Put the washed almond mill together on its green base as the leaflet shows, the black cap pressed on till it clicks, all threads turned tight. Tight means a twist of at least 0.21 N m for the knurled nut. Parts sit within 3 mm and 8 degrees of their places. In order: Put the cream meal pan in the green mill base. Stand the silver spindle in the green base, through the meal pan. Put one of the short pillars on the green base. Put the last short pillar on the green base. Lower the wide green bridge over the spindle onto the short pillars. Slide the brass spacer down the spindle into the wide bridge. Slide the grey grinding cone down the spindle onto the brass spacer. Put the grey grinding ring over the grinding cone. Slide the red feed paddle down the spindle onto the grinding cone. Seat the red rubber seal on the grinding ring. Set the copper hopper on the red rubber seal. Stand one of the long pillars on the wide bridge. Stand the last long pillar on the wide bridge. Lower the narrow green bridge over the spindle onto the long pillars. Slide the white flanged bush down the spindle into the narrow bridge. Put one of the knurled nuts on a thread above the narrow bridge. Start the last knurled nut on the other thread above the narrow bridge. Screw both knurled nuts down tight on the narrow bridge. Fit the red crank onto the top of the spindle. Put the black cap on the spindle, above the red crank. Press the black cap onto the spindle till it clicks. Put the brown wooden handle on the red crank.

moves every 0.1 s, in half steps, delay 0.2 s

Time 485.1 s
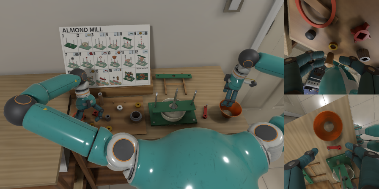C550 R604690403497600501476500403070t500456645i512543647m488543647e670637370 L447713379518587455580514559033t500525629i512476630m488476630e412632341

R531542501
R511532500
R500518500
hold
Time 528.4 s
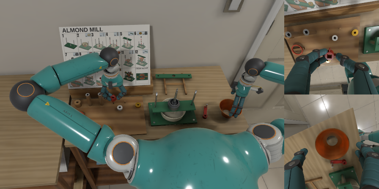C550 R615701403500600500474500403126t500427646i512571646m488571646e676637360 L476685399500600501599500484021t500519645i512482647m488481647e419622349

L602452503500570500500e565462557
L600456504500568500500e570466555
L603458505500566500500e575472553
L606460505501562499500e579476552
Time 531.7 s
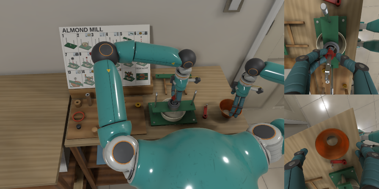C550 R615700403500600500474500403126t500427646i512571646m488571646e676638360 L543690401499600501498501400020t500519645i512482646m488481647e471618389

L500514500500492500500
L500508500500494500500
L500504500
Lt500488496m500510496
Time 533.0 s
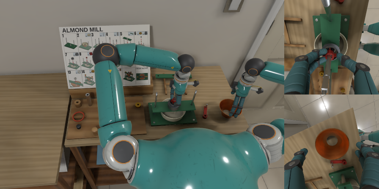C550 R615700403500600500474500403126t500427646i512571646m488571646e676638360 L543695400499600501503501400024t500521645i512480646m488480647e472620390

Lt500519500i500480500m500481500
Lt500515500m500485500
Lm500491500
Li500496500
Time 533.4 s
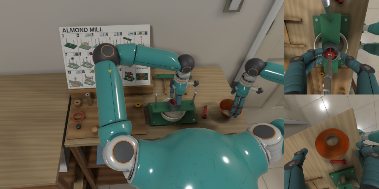C550 R615700403500600500474500403126t500427646i512571646m488571646e676638360 L543695400499600501503501400052t500535645i512467646m488467647e472620390

hold
L500492500
L500480500
L487468498
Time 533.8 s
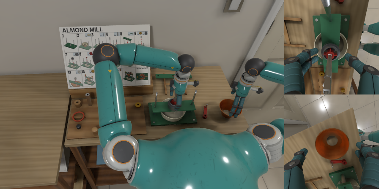C550 R615700403500600500474500403126t500427646i512571646m488571646e676638360 L543695400499600501503501400068t500543645i512458646m488458647e472620390

L465462498501500501500
L438464495501502504500e448478474
L415472495500504506500e432478465
L400480493500506508500
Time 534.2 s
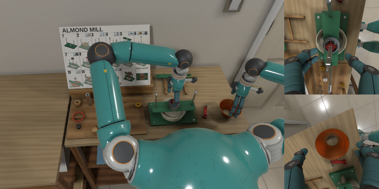C550 R615700403500600500474500403126t500427646i512571646m488571646e676638360 L538688400498600502503502400069t500543645i512458646m488458647e468618388

L391488492501506510500
L388494492502506511500
L391498492501508513500
L391500492502508514500e428506447
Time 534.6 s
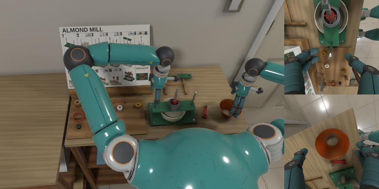C550 R615701403500600500474500403126t500427646i512571646m488571646e676637360 L516684399493600504499503400069t500543645i512458646m488458647e451615379

L393502491502508514500e432506443
L391506492502508514500e434514441
L391510492502508514500e437522439
L391512492502510514500e440524433
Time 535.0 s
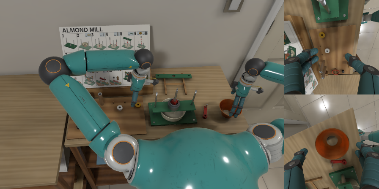C550 R615700403500600500474500403126t500427646i512571646m488571646e676637360 L492684397483598506492505400069t500543645i512458646m488458647e434617368

L391514492504510516500e444526432
L393516491504508516500e447530429
L391522490504508513500e454530422
L393526491504508513500
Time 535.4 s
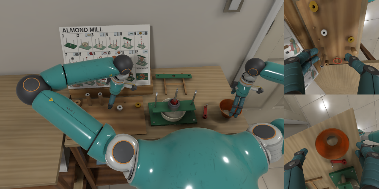C550 R615700403500600500474500403126t500427646i512571646m488571646e676637360 L468687395474596511484507401069t500543645i512458646m488458647e421623353

L395528494504506513500
L397538493502506511500
L401544491503506509500
L415552495504504507500
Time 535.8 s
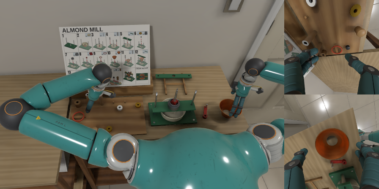C550 R615700403500600500474500403126t500427646i512571646m488571646e676637360 L445693394466593515479508403069t500543645i512458646m488458647e412630336

L436558497504504507500
L462552497
L483540499
L494526500
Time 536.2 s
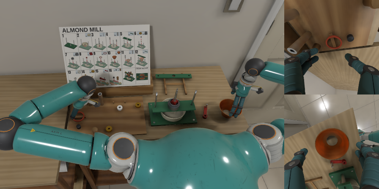C550 R615700403500600500474500403126t500427646i512571646m488571646e676637360 L428704393462591518475508404069t500543645i512458646m488458647e408635323

L500512500
hold
hold
L501506501
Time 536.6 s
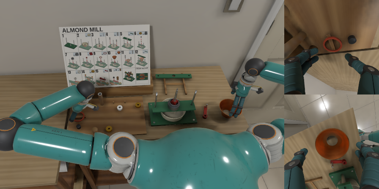C550 R615700403500600500474500403126t500427646i512571646m488571646e676637360 L427709393462591518474509404069t500543645i512458646m488458647e408635323

L501516501501502501500
L501526501
L501530501
L501526501
L500518500
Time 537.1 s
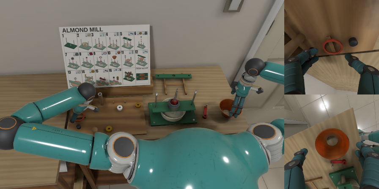C550 R615700403500600500474500403126t500427646i512571646m488571646e676637360 L427712393461590519474509404069t500543645i512458646m488458647e408636324

L500510500
hold
hold
hold
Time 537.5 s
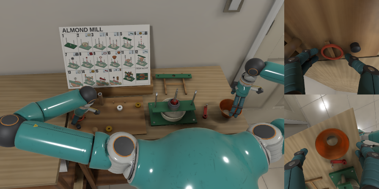C550 R615700403500600500474500403126t500427646i512571646m488571646e676637360 L427716393461590519474509404069t500543645i512458646m488458647e408636326

Lt500495500i500505500m500505500
hold
Lt500495500i500505500m500505500
Lt500495500i500505500m500505500
Lt500499500i500501500m500501500
Lt500499500i500501500m500501500
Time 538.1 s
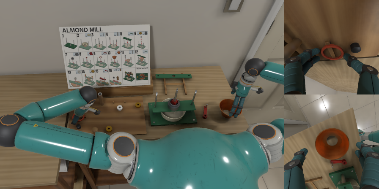C550 R615700403500600500474500403126t500427646i512571646m488571646e676637360 L427716393462590519474509404060t500539645i512462646m488462647e408636326

Lt500499500i500501500m500501500
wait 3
L500488500t500499500m500501500
L501474499
L511456500
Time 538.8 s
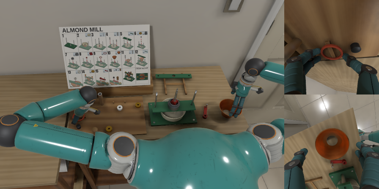C550 R615700403500600500474500403126t500427646i512571646m488571646e676637360 L427716393462590519474509404056t500537645i512464646m488465647e408636326

L525442501
L547434503t500499500i500501500
L568432505
L580436507
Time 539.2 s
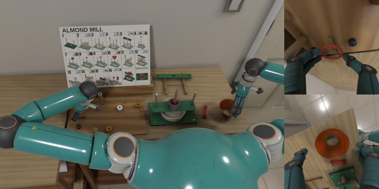C550 R615700403500600500474500403126t500427646i512571646m488571646e676637360 L430707393462590519473509404055t500536645i512464646m488465647e408635324

L586442507m500501500e525468570
L590446508
L593448509t500499500
L597456507i500502500
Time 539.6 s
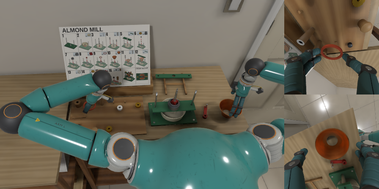C550 R615701403500600500474500403126t500427646i512571646m488571646e676637360 L446693394461590519473509404055t500536645i512464646m488465647e411630336

L596458509
L597460507
L600462507t500499500e573454572
L600466507m500501500e580454565
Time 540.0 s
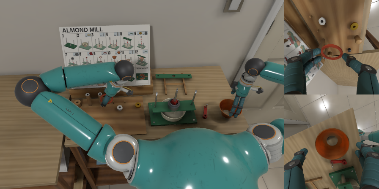C550 R615700403500600500474500403126t500427646i512571646m488571646e676638360 L467683396461590519474509404054t500536646i512465646m488466647e422622354

L600466507e585460558
L600468507t500499500e589466554
L600470507e593468547
L600474507e594472538
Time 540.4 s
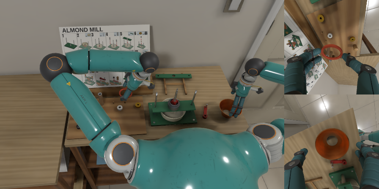C550 R615701403500600500474500403126t500427646i512571646m488571646e676637360 L488675397461590519474509404053t500535646i512465646m488466647e439612369

L603476507t500499500e598478534
L603478507e598482528
L604480509e600486521
L602486509e599492517
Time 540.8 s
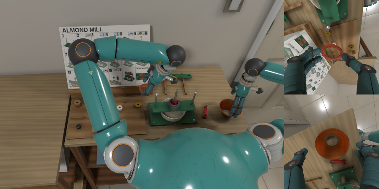C550 R615701403500600500474500403126t500427646i512571646m488571646e676637360 L511669399461590518474508404053t500535646i512465646m488466647e460606378

L600492507500500500500e597498513
L586502507e586504510
L568518505e566512509
L539536504e538518511
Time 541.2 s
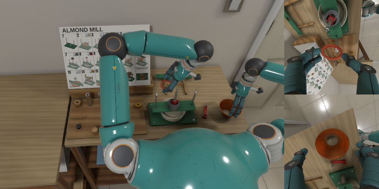C550 R615700403500600500474500403126t500427646i512571646m488571646e676637360 L533666401461590518474508404052t500535646i512465646m488466647e482604382

L517552503e518522513
L503562503
L500566500
L500568500
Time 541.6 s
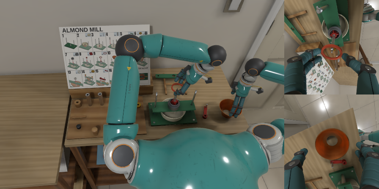C550 R615701403500600500474500403126t500427646i512571646m488571646e676638360 L543673402461590518474508404052t500535646i512465646m488466647e493608385

L499564501
L499548501
L500534500
L501516499i500502500
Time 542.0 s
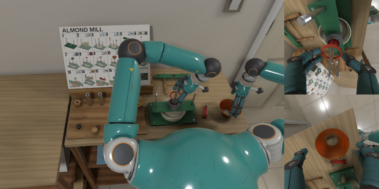C550 R615700403500600500474500403126t500427646i512571646m488571646e676637360 L543688402461590518474508404053t500535646i512465647m488466647e494615389

hold
Lm500501500
L500500500
L500502500i500503500
L497508500501500501500
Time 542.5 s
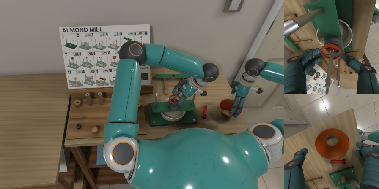C550 R615700403500600500474500403126t500427646i512571646m488571646e676637360 L543692402461590518474508404053t500535646i512464647m488467647e494617390

L494516497504500502500
L497520497e503500500
L499518499
L500510500
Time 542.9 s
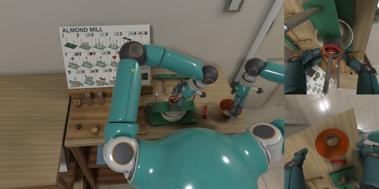C550 R615700403500600500474500403126t500427646i512571646m488571646e676637360 L542694401460590519474509404053t500536646i512464647m488467647e494618390

L500504500
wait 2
Lt500499500i500501500
Lt500501500i500501500
Lt500502500i500498500m500498500
Lt500503500i500497500m500497500
Lt500504500i500495500m500495500
Lt500504500m500493500
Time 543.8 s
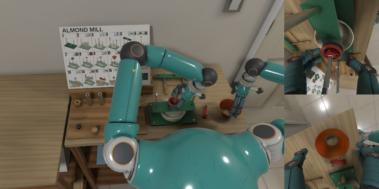C550 R615700403500600500474500403126t500427646i512571646m488571646e676637360 L542696401461590520474510404054t500537646i512464647m488467647e495618390

Li500498500m500495500
hold
L500496500
L500490500500496497500
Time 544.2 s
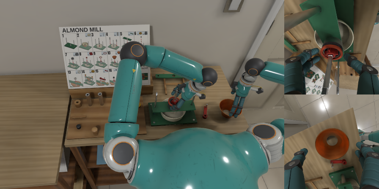C550 R615700403500600500474500403126t500427646i512571646m488571646e676637360 L542696401461590520474509404063t500540646i512460647m488461647e495618390

L501486501500494497500
L500484503500494497500
L501486501500494497500
hold
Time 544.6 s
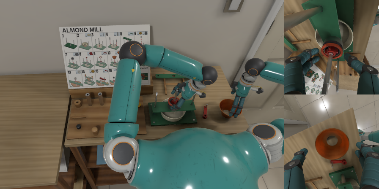C550 R615700403500600500474500403126t500427646i512571646m488571646e676637360 L542695401461590519476510403064t500541646i512460647m488460647e494617390

hold
hold
Lt500492500i500508500m500508500
Lt500497500i500502500m500502500
Lt500490499i500507499m500507499
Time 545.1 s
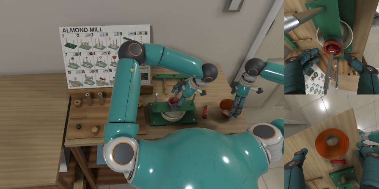C550 R615700403500600500474500403126t500427646i512571646m488571646e676637360 L543693401462591518479510403064t500541646i512460647m488460647e494617390

Lt500495500i500505500m500505500
Lt500495500i500505500m500505500
Lt500497500i500505500m500505500
Lt500494499i500504499m500504499
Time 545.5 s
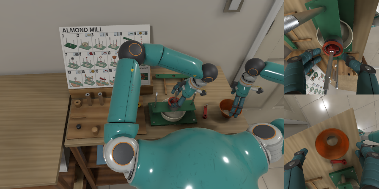C550 R615700403500600500474500403126t500427646i512571646m488571646e676637360 L543693401462591518479510403050t500533645i512466646m488466647e494617390

Lt500485497i500511498m500511498
L500504500t500497500i500503500m500503500
L499512501499500501500t500504501i500499501m500499501
L497520500i500496501
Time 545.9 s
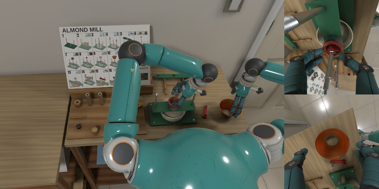C550 R615700403500600500474500403126t500427646i512571646m488571646e676637360 L543693401462591518479510403037t500526645i512472646m488472646e494617390

L499522499t500507501
L499526499t500506501
L499526499t500507502i500498501
L499528501t500508502i500498501
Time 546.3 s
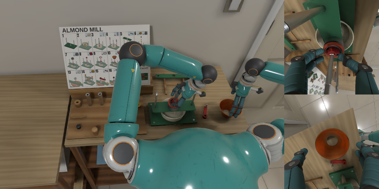C550 R615700403500600500474500403126t500427646i512571646m488571646e676637360 L543695401461591517479510403036t500525644i512473646m488472647e494618390

Lt500509503i500498501
Lt500510503
hold
Lt500511504i500501500
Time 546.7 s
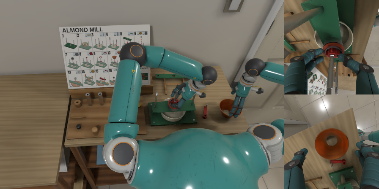C550 R615700403500600500474500403126t500427646i512571646m488571646e676637360 L543696401461591517479509403038t500526643i512470647m488472647e495619391

L497528503t500512504
L497532503
L497534503t500513505i500502500
Lt500514505
